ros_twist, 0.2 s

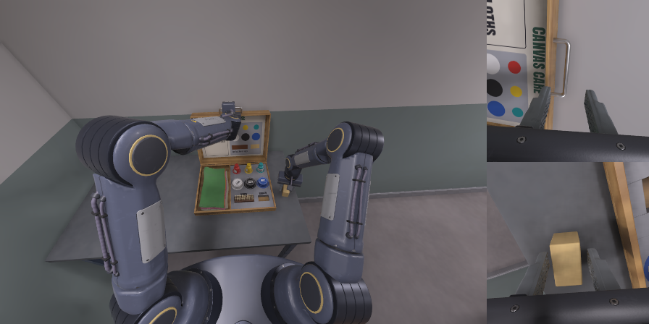R 499 -254 34, 0 0 -100, 25 97 -1, 47. L 686 23 389, 94 1 -34, 34 0 94, 41. Base. Head -3 49. Camera 52 -5 781, 66 -3 -75, -5 -100 0

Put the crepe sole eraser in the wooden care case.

right_twist: {linear: {x: 0.000, y: 0.000, z: 0.000}, angular: {x: 0.00, y: 0.00, z: 0.00}}
right_gripper: {position: 0.043}
left_twist: {linear: {x: 0.000, y: 0.000, z: 0.000}, angular: {x: 0.00, y: 0.00, z: 0.00}}
left_gripper: {position: 0.041}
cmd_vel: {linear: {x: 0.000, y: 0.000}, angular: {z: 0.00}}
head: {pan: 0.00, tilt: 0.00}
